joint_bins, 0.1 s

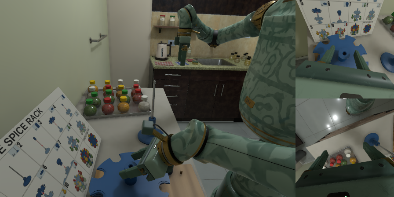R joints 41 61 -29 124 140 -150 110, 353 -329 322, 0 0 -100, 0 100 0, 110. L joints 51 51 -84 101 21 -44 -100, 530 217 147, 73 -22 -64, -29 -96 -1, 60. Torso joints 501. Base. Camera 476 561 510, 4 -90 -42, -100 -7 4

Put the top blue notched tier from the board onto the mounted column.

128 128 128 128 128 128 128 255 126 126 128 124 124 131 129 140 128 128 128 128
